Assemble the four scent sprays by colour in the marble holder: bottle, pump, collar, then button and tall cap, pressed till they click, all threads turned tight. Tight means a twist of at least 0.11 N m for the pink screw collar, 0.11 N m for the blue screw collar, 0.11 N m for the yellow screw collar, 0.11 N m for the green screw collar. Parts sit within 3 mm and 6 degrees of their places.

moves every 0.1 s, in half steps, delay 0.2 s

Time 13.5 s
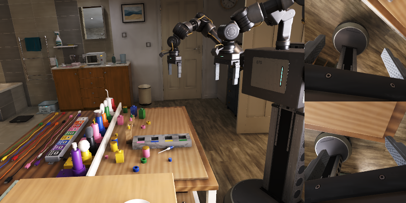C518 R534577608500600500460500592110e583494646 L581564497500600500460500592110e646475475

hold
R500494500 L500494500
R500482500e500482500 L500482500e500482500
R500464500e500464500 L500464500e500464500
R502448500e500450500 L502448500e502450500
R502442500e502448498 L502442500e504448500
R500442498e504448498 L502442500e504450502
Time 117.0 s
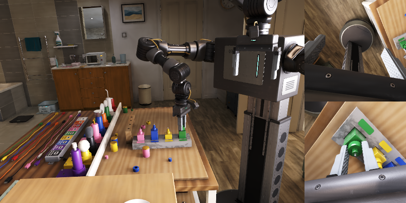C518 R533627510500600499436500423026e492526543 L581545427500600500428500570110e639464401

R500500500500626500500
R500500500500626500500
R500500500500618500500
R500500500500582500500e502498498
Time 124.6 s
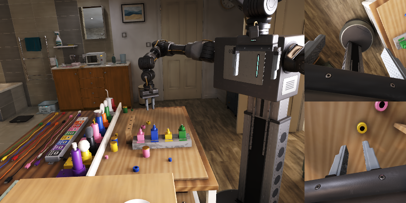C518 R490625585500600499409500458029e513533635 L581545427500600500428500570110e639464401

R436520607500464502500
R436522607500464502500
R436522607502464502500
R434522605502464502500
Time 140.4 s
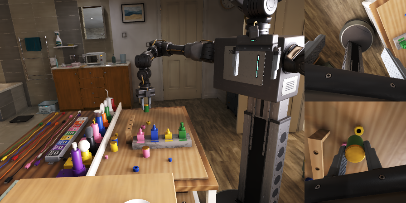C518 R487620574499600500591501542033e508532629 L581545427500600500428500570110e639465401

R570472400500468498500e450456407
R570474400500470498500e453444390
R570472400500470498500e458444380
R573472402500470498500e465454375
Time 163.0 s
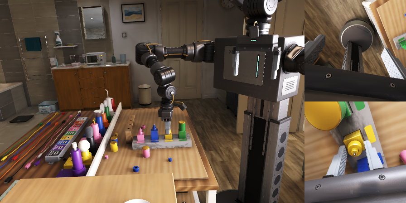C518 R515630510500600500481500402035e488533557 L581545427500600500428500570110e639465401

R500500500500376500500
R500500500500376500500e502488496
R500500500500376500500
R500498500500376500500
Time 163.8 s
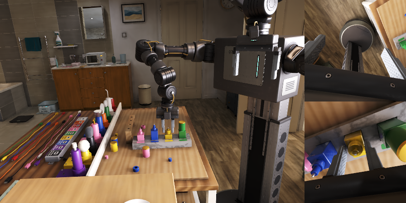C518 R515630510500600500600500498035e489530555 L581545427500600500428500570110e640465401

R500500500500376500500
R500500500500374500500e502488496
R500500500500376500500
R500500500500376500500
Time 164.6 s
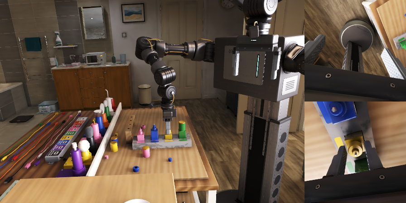C518 R515630510500600500507500600035e489526553 L581545427500600500428500570110e639464401

R500500500500532500500
R500500500500586500500
R500500500500620500500
R502500500500626500500
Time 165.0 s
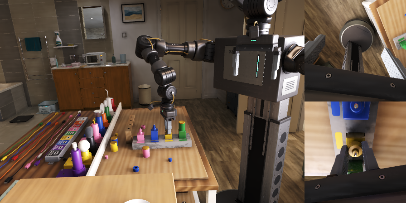C518 R515630510500600500484500599026e490525553 L581545427500600500428500570110e639465401

R502500500500626500500e497508506
R502500500500626500500
R500500500500626500500
R500500500498626500500e497510510
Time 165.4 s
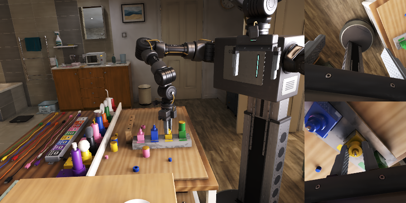C518 R515631510500600500561500579026e489527554 L581545427500600500428500570110e639465401

R500500500498626500500
R500500500498628500500
R500500498500628500500e500508500
R500500498500626500500
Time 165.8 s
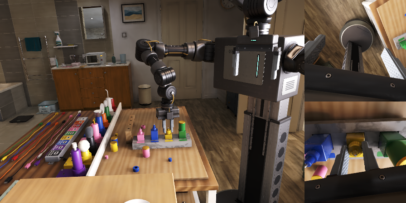C518 R515631510500600500600500509026e489529555 L581545427500600500428500570110e639465401

R500500498500626500500
R500500500500626500500
R500500500500628500500e498506504
R500500500500626500500
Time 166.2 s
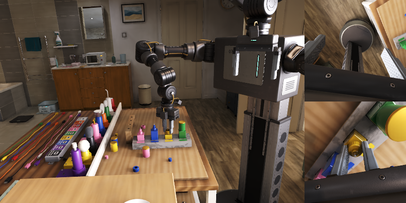C518 R515631510500600500574500433026e489531556 L581545427500600500428500570110e639465401

R500500500500628500500
R500500500500626502500
R500500500500626500500e500506502
R500500500500626500500
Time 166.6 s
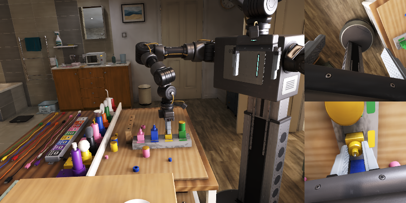C518 R515631510500600500500500400026e488533557 L581545427500600500428500570110e639464401

R500500502500626500500
R500500502500626500500
R500500500500626500500
R500500500500626500500e500506500 Le500500498
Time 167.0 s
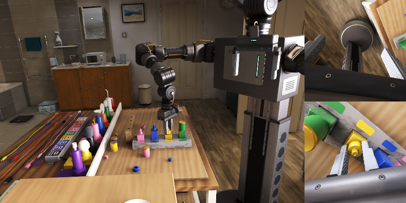C518 R515631510500600500427500432026e488535557 L581545427500600500428500570110e639465401

R500500500502626500500
R500500500500626500500
R500500500500626500500
R500500502500620500500e499506506
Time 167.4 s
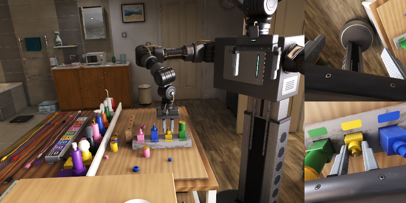C518 R515631510500600500400500497026e488536558 L581545427500600500428500570110e639465401

R500500502500580500500
R500500502500538500500
hold
hold
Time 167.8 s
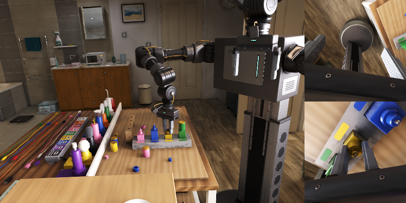C518 R515631510500600500425500566026e488538558 L581545427500600500428500570110e639465401

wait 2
R500500500500496500510
R500500500500486500509
R500500500500450500500
R500500500502410500500
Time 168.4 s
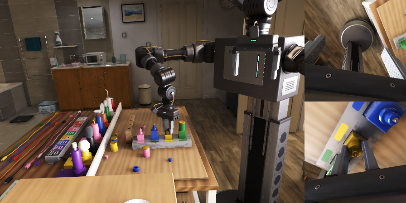C518 R515631510500600500426500568026e488538559 L581545427500600500428500570110e639465401

R500498500500384500500e501488494 Le500498500
R500498500500378500500
R500498500500376500500
R500500500500376500500
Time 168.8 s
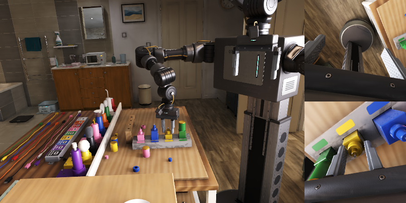C518 R515631510500600500406500535035e488537558 L581545427500600500428500570110e639465401

R500500500500376500500e501488494
R500500500500378500500
R500500500500378500500
R502500500500376500500
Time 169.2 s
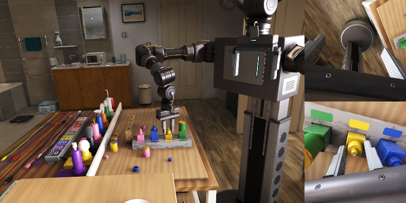C518 R515631510500600500415500447035e488536558 L581545427500600500428500570110e639465401

R502500500500376500500e501488494
R500500500500382500481
R500500500500418500500
R500498500500466500500
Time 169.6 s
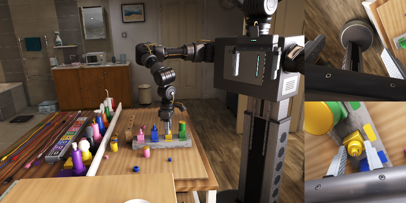C518 R515631510500600500479500402035e488534557 L581545427500600500428500570110e639465401

R500500500500532500500
R500500500500586500500
R500500502500618500500e498504504
R500500502500626500500
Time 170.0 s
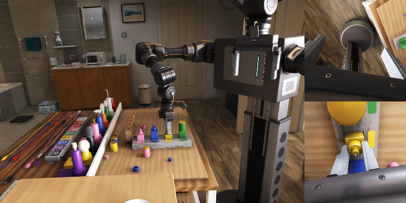C518 R515631510500600500508500400026e488533556 L581545427500600500428500570110e640465401

R500500500500628500500
R502500500500628500500
R502500500500626500500e500508502 Le500502500
R500500500500628500500
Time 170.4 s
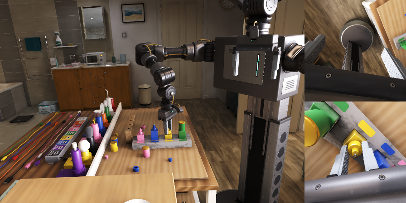C518 R515631510500600500435500424026e488535557 L581545427500600500428500570110e639464401

R500500500500628500500
R500500500500628500500
R500500500500626500500e498508502
R500500500498618500500
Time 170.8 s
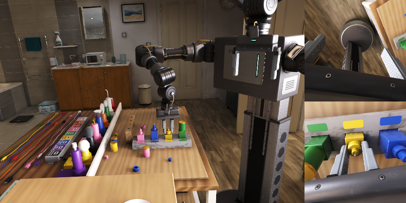C518 R515631510500600500400500497026e488537558 L581545427500600500428500570110e639464401

R500500498498582500500
R500500500500540500500
hold
hold
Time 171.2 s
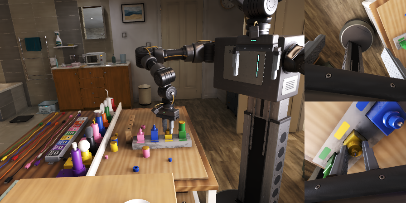C518 R515631510500600500423500564027e488538559 L581545427500600500428500570110e639465401

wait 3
R502500502
hold
hold
R502500502500498500510
R502500502500488500509
R502500502500452500500
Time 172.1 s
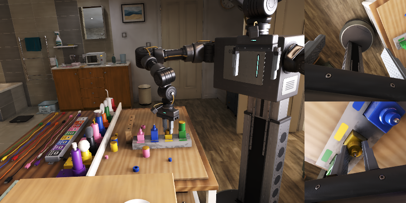C518 R515631510500600500426500567026e488538559 L581545427500600500428500570110e639465401

R500500500500414500500e500490496
R498500500500390500500
R500500500500384500500
R500500500500384500500
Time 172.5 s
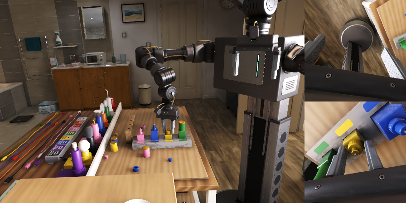C518 R515631510500600500407500536035e488538559 L581545427500600500428500570110e639465401

R500500500500384500500e501486494
R500500500500382500500
R500500500500388500481
R500498500500420500500
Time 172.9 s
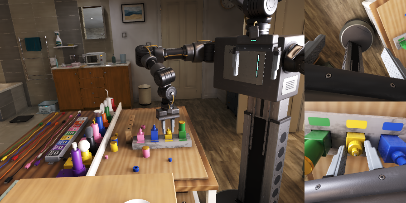C518 R515631510500600500408500462035e488536558 L581545427500600500428500570110e639465401

R500500500500466500500
R500500500500532500500
R502500500500584500500
R502500500500616500500e500506500 Le500500498
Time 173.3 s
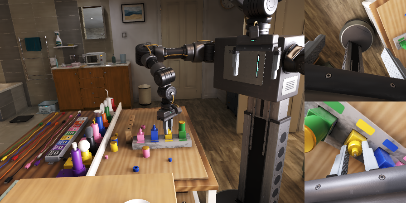C518 R515631510500600500432500427026e488535558 L581545427500600500428500570110e639465401

R500500502500622500500
R500500502500624500500
R500500502500626500500
R502500500500626500500e498506500
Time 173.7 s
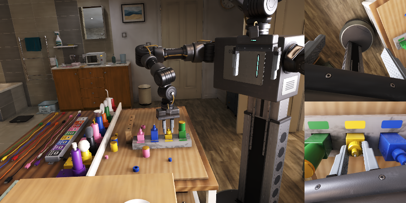C518 R515631510500600500402500478027e488536558 L581545427500600500428500570110e639465401

R500500502500618500500
R500500500500582500500
R500500500
hold
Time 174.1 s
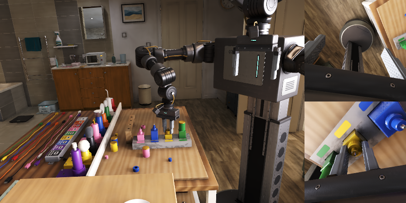C518 R515631510500600500420500560027e488538558 L581545427500600500428500570110e639465401

hold
R500500500500502500513
hold
hold
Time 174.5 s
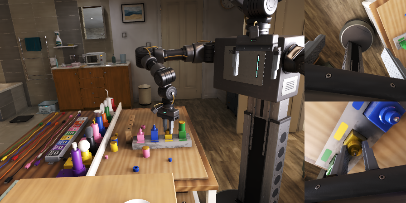C518 R515631510500600500426500567026e488538559 L581545427500600500428500570110e639465401

hold
R500496500
R500474500e500460498
R496446500500502500490e504434498
R482418506500508500500e504416518
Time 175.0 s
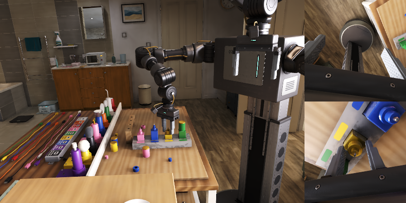C518 R515631510500600500426500568039e488538559 L581545427500600500428500570110e639465401

R463410516500516500500e506414540
R431432529500522500500e506426560
R404468542500524500500e503460572
R384496548500526498500
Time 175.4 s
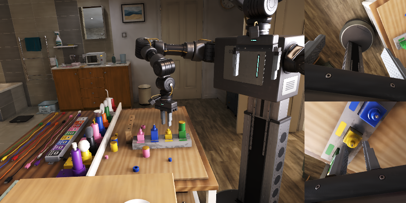C518 R512618511500600500430500571029e489524562 L581545427500600500428500570110e639465401

R380506548500526500500
R382508548500526500500
R384508548502526502500
R382508548502526502500
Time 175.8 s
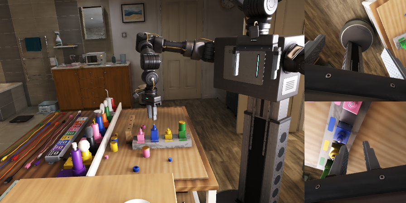C518 R492614519501600499443501582029e489520575 L581545427500600500428500570110e639465401

R382508546500526502500
R382510548500526500500
R384512548500526500500
R388524545500524502500
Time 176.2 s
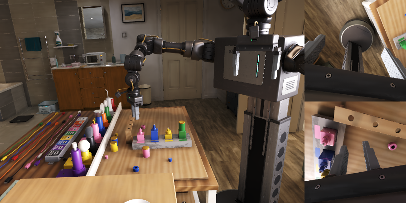C518 R473616527500600500455500589029e489523581 L581545427500600500428500570110e639465401

R397542539500524502500
R423572530500526502500
R448598519502526502500
R473600509500520502500
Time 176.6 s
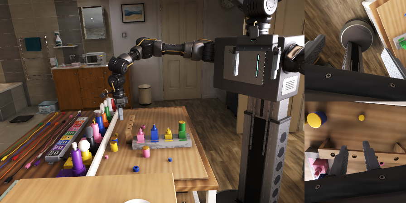C518 R449620537501600500473501596029e488528578 L581545427500600500428500570110e639465401

R488584501500512502500e499552472
R498548498500506502500
R502520498
hold
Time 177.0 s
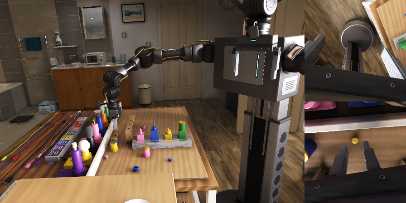C518 R441637540501600500486500599029e487541571 L580545427500600500428500570110e639465401

hold
hold
hold
hold
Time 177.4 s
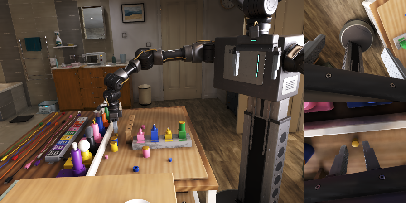C518 R441640540500600500487500599029e487542570 L581545427500600500428500570110e639465401

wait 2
R502516498
R502530500
R502536500
R500528500
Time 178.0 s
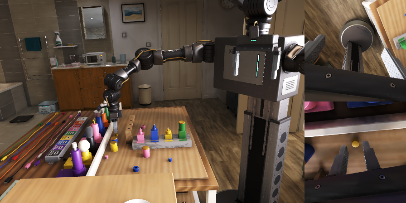C518 R441640540500600500487500599029e487542570 L581545427500600500428500570110e639465401

R500516500
R500506500
hold
R500500500500500500471
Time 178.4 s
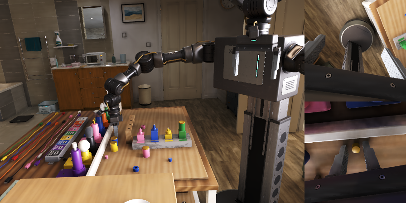C518 R441646540500600500487500599029e488546568 L581545427500600500428500570110e639465401

hold
hold
hold
hold
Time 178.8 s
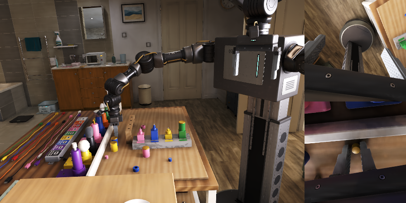C518 R441646540500600500487500599015e488547568 L581545427500600500428500570110e639465401

hold
R502478500500494500500
R504454500500488500500
R508420497498480500500
R519400492500472500500
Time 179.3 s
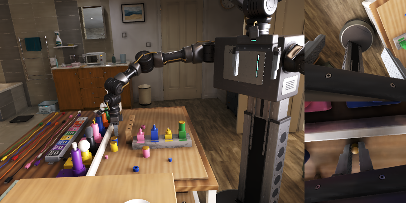C518 R441644540500600500485500599014e488546569 L581545427500600500428500570110e639465401

R541398484500468500500
R566412473500466498500e506428538
R587440465500466498500e507442531
R602462459502464498500
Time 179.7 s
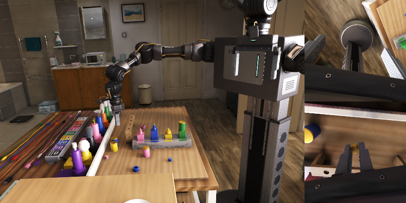C518 R445629538499600500470500595014e487534575 L581545427500600500428500570110e639465401

R612478457502464500500
R614482454500464498500
R614482452500466498500
R614482454500466498500e502478478
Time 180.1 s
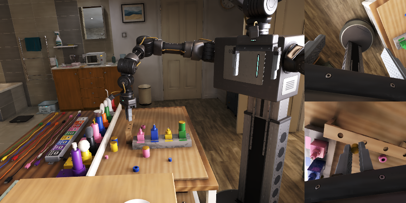C518 R465619530499600500447499585014e489525580 L581545427500600500428500570110e639465401

R612480453500466498500
R612480455500464498500
R612482455500464498500
R612486455500466500500
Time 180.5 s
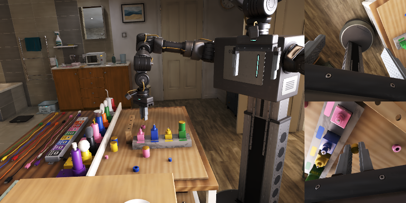C518 R484616523499600500431500572014e489521577 L581545427500600500428500570110e639465401

R610498455500466500500
R600516460500466498500
R571538471500474498500e500522440
R541550484500482498500e498532460
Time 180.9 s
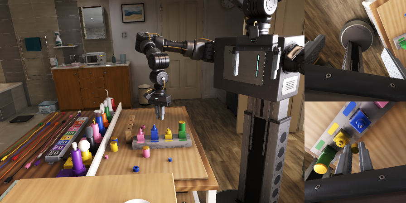C518 R507614513499600500415499552014e489519567 L581545427500600500428500570110e639465401

R514540495e498524480
Re498514496
hold
hold
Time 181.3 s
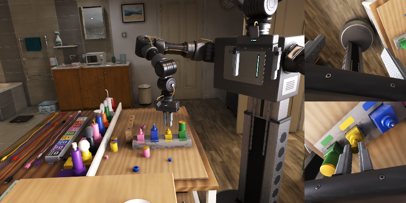C518 R515621510500600500410500543014e489524557 L581545427500600500428500570110e639465401

hold
R500508500
R500518500
R500518500
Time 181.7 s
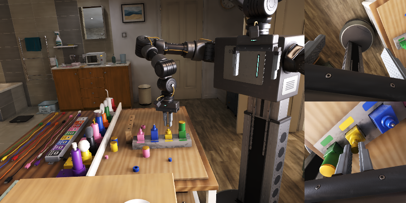C518 R515621510500600500410500543014e489524558 L581545427500600500428500570110e639465401

R500508500
hold
hold
hold
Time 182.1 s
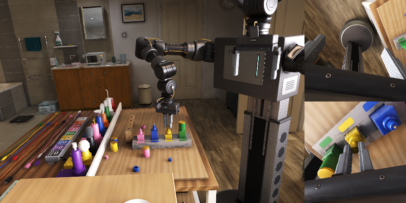C518 R515624510500600500410500543014e489526557 L581545427500600500428500570110e639465401

R500510500
R500520500
R500524500
R502526500500500500500
R502522500
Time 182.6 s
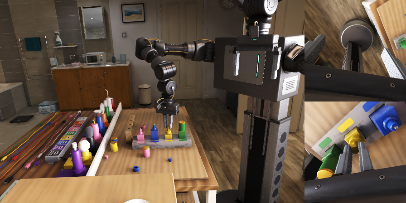C518 R515625510500600500410500543014e489527557 L581544428500600500428500570110e639465401

hold
hold
hold
hold
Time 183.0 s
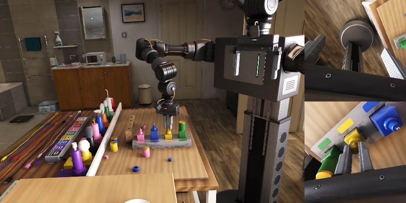C518 R515626510499600500410499543014e489528556 L581545428500600500428500570110e639465401

R502508500
R502502500
R502500500
R502498500500500498513
R502498500500500500500
hold
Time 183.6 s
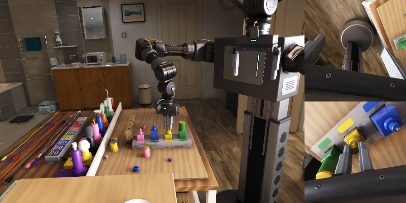C518 R515626510500600500410500543014e489528556 L581545427500600500428500570110e639465401

R500500500
R500498500
R500484500
R500468500
